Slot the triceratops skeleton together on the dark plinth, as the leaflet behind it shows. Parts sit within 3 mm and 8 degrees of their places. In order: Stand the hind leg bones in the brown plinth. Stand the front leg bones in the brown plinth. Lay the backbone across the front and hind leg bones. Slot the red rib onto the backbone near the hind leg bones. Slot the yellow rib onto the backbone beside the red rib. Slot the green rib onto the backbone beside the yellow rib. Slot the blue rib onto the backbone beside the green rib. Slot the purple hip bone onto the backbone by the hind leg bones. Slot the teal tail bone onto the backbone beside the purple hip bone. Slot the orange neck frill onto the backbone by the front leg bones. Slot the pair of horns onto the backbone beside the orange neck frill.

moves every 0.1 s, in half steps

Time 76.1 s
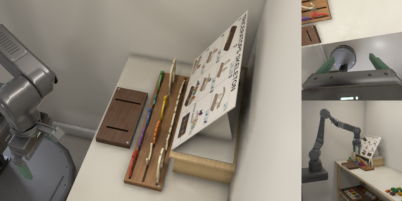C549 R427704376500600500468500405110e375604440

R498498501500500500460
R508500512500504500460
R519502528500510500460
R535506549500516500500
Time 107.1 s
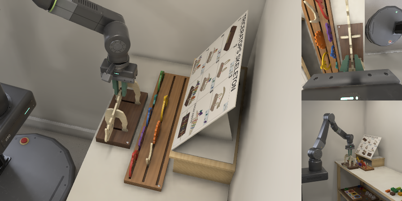C549 R474731456499600497403500525016e404613465

R499480498
R499462496499500498500
R501460483
R505474469500500500510
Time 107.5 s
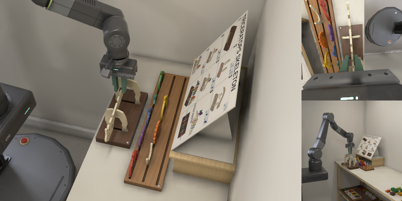C549 R474727456499600496403500525016e401611465

R510492451
R514508434
R517522419502500499500
R520530408
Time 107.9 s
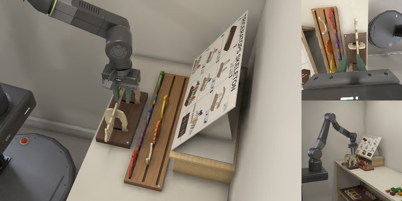C549 R477727442499600497403500525026e404613459

R522534404502500499500
R522534404
R520532405502500499500
R519530406
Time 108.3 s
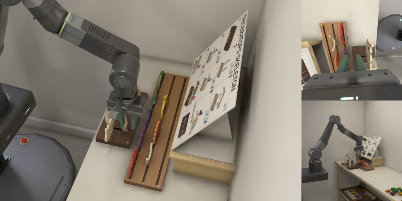C549 R482734421500600499403500525026e413619449

R518528415
R515526429500500500500
R510520451
R506516471
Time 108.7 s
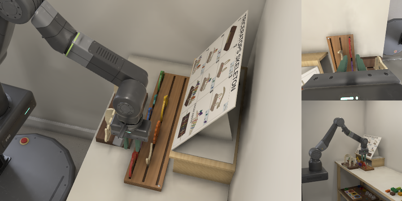C549 R485740407500600500403500525026e420626441

R502508487
hold
hold
R498498501502500499500
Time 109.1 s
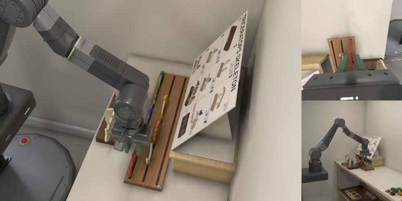C549 R486741404500600499403500525026e421627440

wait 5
R498500501
hold
hold
R498498501
hold
R498506501
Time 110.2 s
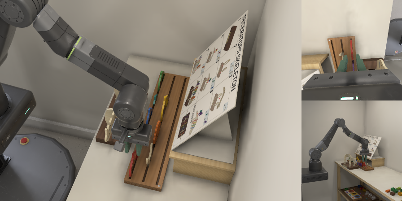C549 R486741404500600500403500525026e420627439

R497524503498502501500
R497530503
R498522501
R497510500
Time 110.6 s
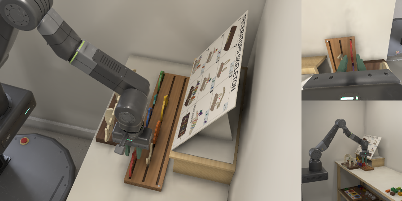C549 R486747404499600499403500526026e423629439

hold
hold
R498498501500500500474
hold
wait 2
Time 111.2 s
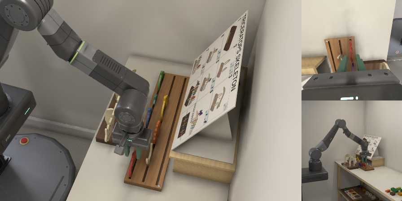C549 R485747404499600499403499526025e423629439

hold
hold
hold
hold
R499480498500498497500
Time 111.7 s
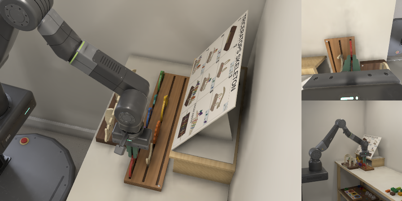C549 R485747404499600499403500526005e423629439

R499458498
R499434498
R498420501
R498420507500496500500
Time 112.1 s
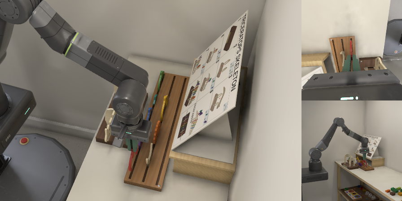C549 R486735404501600499403501525005e417624441

R498430515500490500500
R494446529500478500500
R491456545500468500500
R487462562501456502500
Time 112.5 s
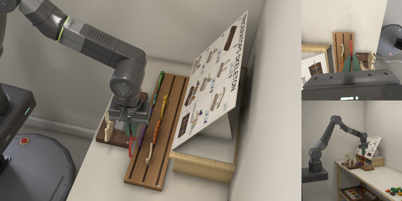C549 R485724409501600500401501513005e411618445

R487462576501446502500
R484462588500438500500
R482462595500432500500
R482462595500430500500
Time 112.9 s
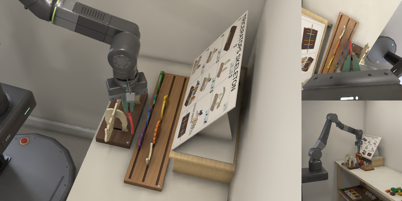C549 R482715428501600500406500466005e403613453

R482462595500430500500
R482460598501430502500
R482460595501430502500
R484464588501434502500
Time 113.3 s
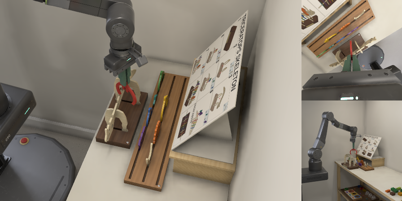C549 R479706449500600500436500424005e395609461

R485470580500442500500
R487480564500454500500
R490494549502464499500
R493512535503474500500
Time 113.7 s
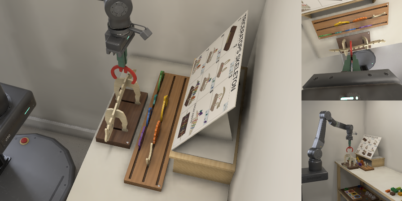C549 R477702463500600500467500406005e391607465

R494530524501482502500
R495552512500490500500
R497566503
R499558498
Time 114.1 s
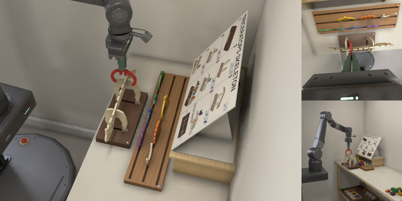C549 R476711466500600500475500403005e395609467

R499540498
R497520500
hold
hold
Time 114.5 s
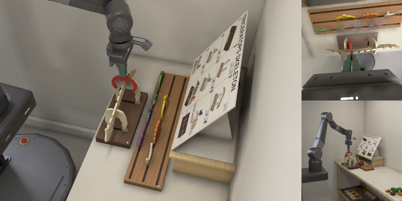C549 R476718466500600500475500403005e398610468

hold
hold
R497498497
hold
R497498497
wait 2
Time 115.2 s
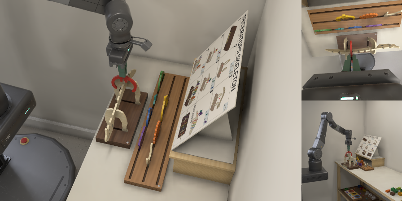C549 R476718466500600500475500403005e397610468

hold
R499504498500500503500
R499508498
R499512498
R497512500
